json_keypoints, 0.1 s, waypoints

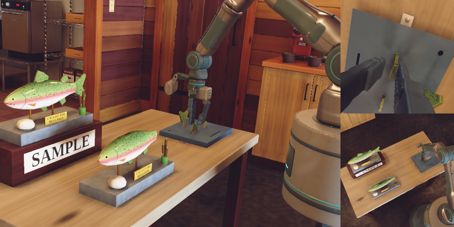R 545 -284 66, 0 0 -100, 97 -25 0, 22. Base. Camera 218 1286 547, 25 -93 -27, -96 -28 8
{"arm": {"points": [544.2, -284.0, 185.8, 524.3, -279.3, 65.7, 565.0, -289.6, 65.9]}, "base": [0.0, 0.0, 0.000]}

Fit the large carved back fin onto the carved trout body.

{"arm": {"points": [542.5, -284.8, 159.8, 526.4, -280.9, 39.8, 559.1, -289.2, 39.8]}, "base": [-0.3, -1.0, 0.000]}
